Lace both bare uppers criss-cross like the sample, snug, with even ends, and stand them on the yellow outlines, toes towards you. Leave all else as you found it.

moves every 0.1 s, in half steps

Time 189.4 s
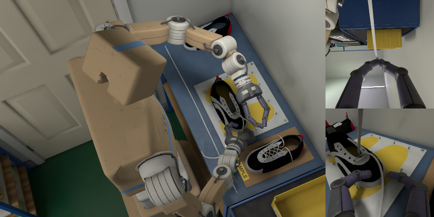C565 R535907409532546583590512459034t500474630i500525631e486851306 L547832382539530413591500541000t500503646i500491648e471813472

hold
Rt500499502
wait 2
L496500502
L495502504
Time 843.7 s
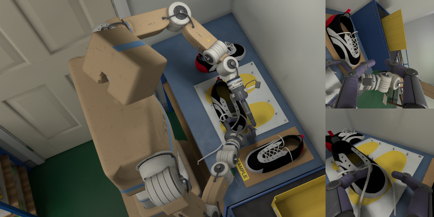C565 R535900411534546582589512457052t500465633i500534633e491849304 L541860395538540417498410456022t500520646i500481647e472803480

R472462485 L486548543486458585500i500501500
R457468483500502500500 L485552544485454589500
R445476483500506500500i500497499 L486552543488452589500
R434486485503516499500i500495499 L488546535491454579500
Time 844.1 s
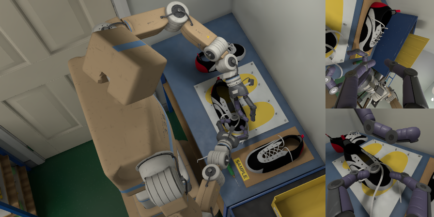C565 R526894408536546581588512454042t500470630i500529631e486850298 L539871404534556425563427474020t500519646i500482647e470805482

R420496486507528497500t500503500e407520499 L491544530491454572500
R426502487505530496500t500505500i500498499 L493546524493452566500
R447502491502524497500t500507499i500496498 L495548520494446567500
R473502495501514498500t500500499i500499500 L498550515498442564500
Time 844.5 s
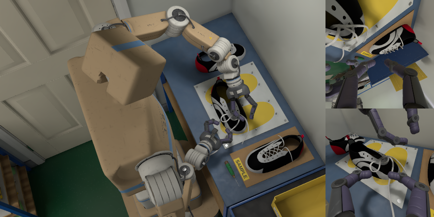C565 R513894406550543575579512440032t500476629i500524629e469853298 L538882409530569434594466506020t500519646i500482647e471808479

R489500498t500500499i500496499 L500552512499438563500
Rt500498501i500500501 L499546509499442556500
Rt500500501i500501501 L498540508499448551500
L499532506499460539500
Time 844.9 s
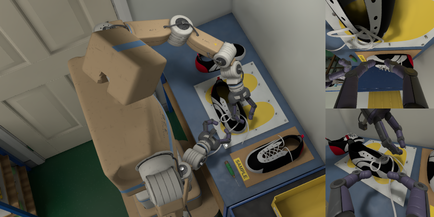C565 R513895405552543574578512439033t500474630i500524630e466853299 L538892411524579444590503544020t500519646i500482647e473811470

L498522503500472526500
L499510502502484513500
L497500501501494505500
hold
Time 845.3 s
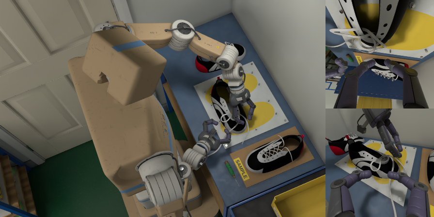C565 R513895405552543574578512439033t500474630i500524630e466853299 L538894412522582447585511552020t500519646i500482647e475812465

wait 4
L498496499
hold
hold
hold
L499504506498478508500t500498500i500503499
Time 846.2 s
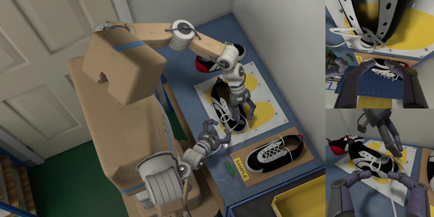C565 R513895405551543574578512439033t500474630i500524630e466853299 L538894412523582447584511553020t500519646i500482647e475812465

L499510513495456516500t500495498i500509497
L498516522494438522500t500498499i500503499
L499518525491436523500t500495499i500508498
L498520518492450516500t500502502i500496502
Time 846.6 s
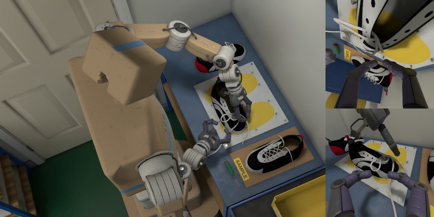C565 R513895405551543574578512439033t500474630i500524630e466853299 L539898416531583454553525581008t500514645i500489645e471817468

L500520512496470510500
L500520500500486504500t500503501
L498520492
L496518488
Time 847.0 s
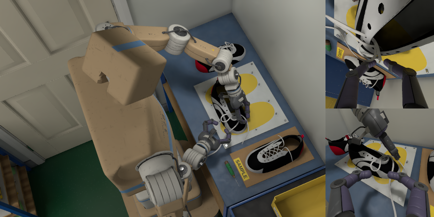C565 R513895405551543574578512439033t500474630i500524630e466853299 L539902417532584456544528586016t500517646i500484647e470820466

L495514490t500495500i500505500
L497506493
Lt500495500i500505500
Lt500495500i500505500
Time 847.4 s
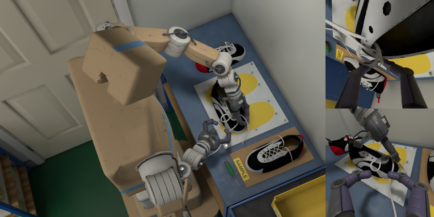C565 R513895405551543574578512439033t500474630i500524630e466853299 L539905415532584456544527585006t500512646i500489647e470821464

Lt500495500i500505500
Lt500495500i500506500
Lt500495500i500506500
Lt500494499i500507499
Lt500493499i500508499
Lt500494498i500508497
Lt500489495i500515493
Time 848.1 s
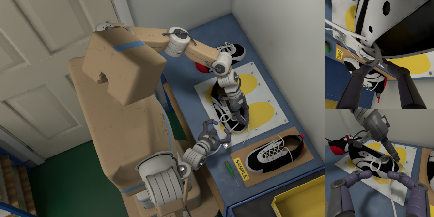C565 R513895405551543574578512439033t500474630i500524630e466853299 L539905415532584456544527585000t500508648i500492649e470821464

Lt500484492i500522489
hold
Li500522489
hold
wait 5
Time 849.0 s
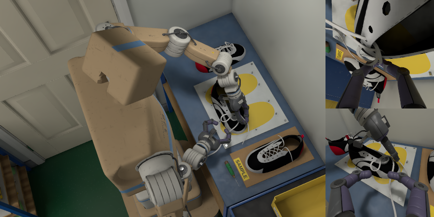C565 R513895405551543574578512439033t500474630i500524630e466853299 L539905415532584456544527585000t500506647i500494648e470821464

L493484503
L489472507
L487462511498502499500
L487464511
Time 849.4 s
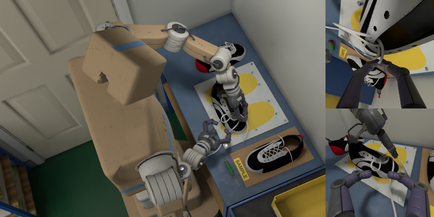C565 R513895405551543574578512439033t500474630i500524630e466853299 L537899417533584456545527585000t500506647i500494648e469820469

L489472507
L493482503
hold
hold
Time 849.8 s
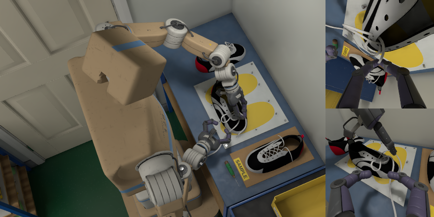C565 R513895405551543574578512439033t500474630i500524630e466853299 L536897418532584456545528585000t500506647i500494648e468819473

hold
hold
L489484503498512492500
R500498500 L483472508496524484500
R512506500500494500500 L478462513496536476500
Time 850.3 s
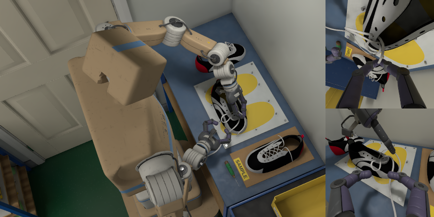C565 R513895405551543574578512439033t500474630i500524630e466853299 L535894418533581452553526581000t500506647i500494648e466819477

R529514502497486501500 L477458511494542471500
R553522502497478501500 L477460511493544470500
R566528503496474502500 L478466510492544471500
R566526507496478502500 L481472507489542472500
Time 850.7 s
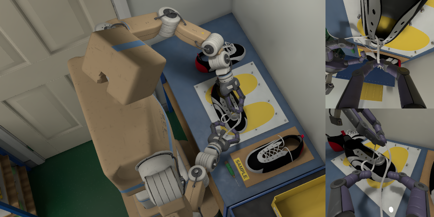C565 R522900406541545579585512449033t500474630i500524630e479852298 L531886420532572438579516559000t500506647i500494648e461816486

R561518511498484503500 L484478507488538474500
R546506521499490502500 L488484504493526481500
R535500524 L492490502496514491500
R517506518
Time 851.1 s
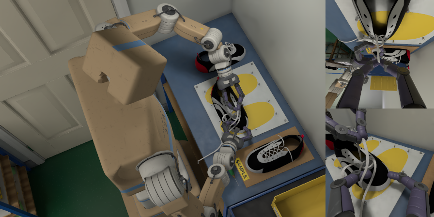C565 R533902410534546582589512456033t500474630i500524630e489850303 L528883421528564428591507542000t500506647i500494648e460815488

R506514509
R500510504
R500502500
R498498499
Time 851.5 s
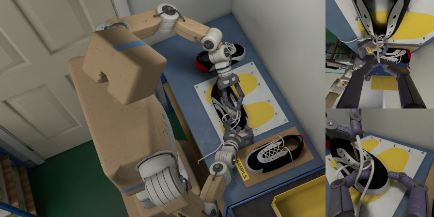C565 R534905411534546582589512456033t500474630i500524630e489850306 L528883421528564428591507542000t500506647i500494648e460815488

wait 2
R498498499
R498500499
hold
R498500499
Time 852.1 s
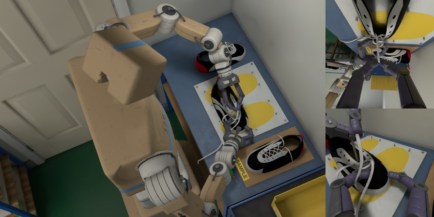C565 R534905411534546582589512456033t500474630i500524630e489850306 L528883421528564428591507542000t500506647i500494648e460815488

R498500499
hold
hold
hold
R498500499 L502486492498500496500
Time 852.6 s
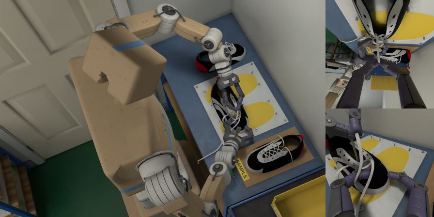C565 R534905411534546582589512456033t500475630i500524630e489850306 L528883421528564428591507542000t500506647i500494648e460815488

L509476485493498493500
Rt500500501 L514468478488498488500
L516464474487498487500
L516462470486500489500
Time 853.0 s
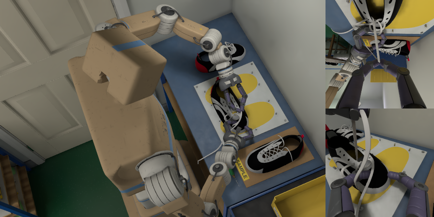C565 R534905411534546582589512456033t500475630i500524630e489850306 L532877416533555424591504542000t500506647i500494648e459816488

R498500499 L515466464485500491500
L518466459483500490500
L517468457483500490500
Rt500499500 L517472461484500492500
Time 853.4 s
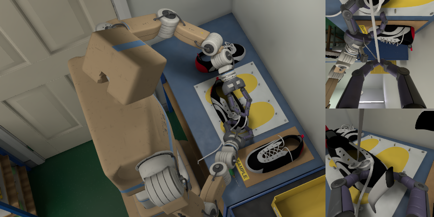C565 R534906411534546582589512456033t500475630i500524630e489850306 L535871409536545418591503542000t500506647i500494648e460819485

L512478470489500495500
L506486483
Rt500499501 L500494493498498499500
Rt500499501
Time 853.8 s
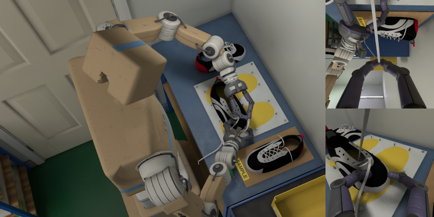C565 R534906411534546582589512456034t500474630i500524630e489850306 L537868405537540416591504542000t500506647i500494648e461820483

R497500501
hold
hold
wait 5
L498494499
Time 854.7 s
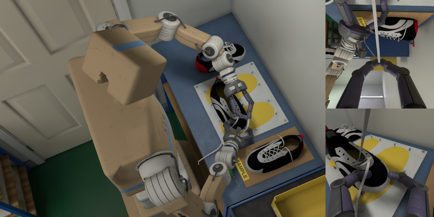C565 R534906411534546582589512456034t500474630i500524630e489850306 L537868405537540416591504542000t500506647i500494648e460820483

L499492497
L500490496
L501490494
L501490494
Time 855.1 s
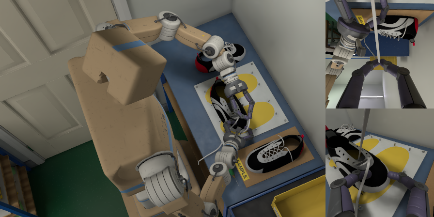C565 R534906411534546582589512456034t500474630i500524630e489850306 L537867404537540416591504542000t500506647i500494648e461820483

L501490494
L501488494
L500488496
L500490496
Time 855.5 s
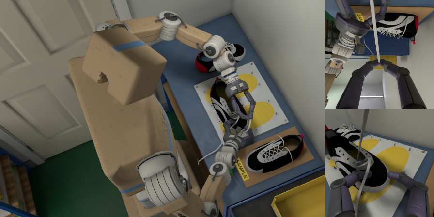C565 R534906411534546582589512456034t500474630i500524630e489850306 L538865403537540416591504542000t500506647i500494648e462819482

L500490496
Rt500500501 L501490494
L501490494
L501490494
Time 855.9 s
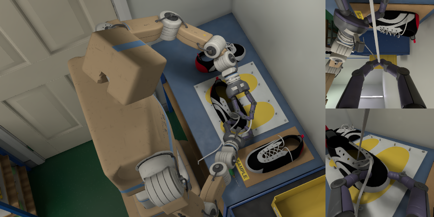C565 R534906411534546582589512456033t500475630i500524630e489850306 L539864402537540416591504542000t500506647i500494648e462818482

L501488494
L497498501
hold
hold
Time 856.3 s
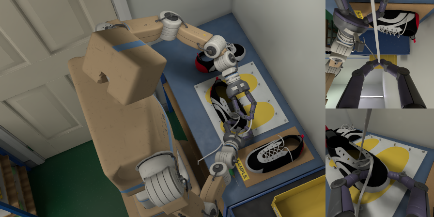C565 R534906411534546582589512456033t500475630i500524630e489850306 L539864402537540416591504542000t500506647i500494648e462818482

Rt500499501
hold
hold
L495500501
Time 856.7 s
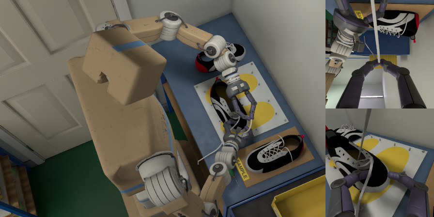C565 R534906411534546582589512456033t500475630i500524630e489850306 L539864402537540416591504542000t500506647i500494648e462818482

L495502501
hold
hold
L497498501
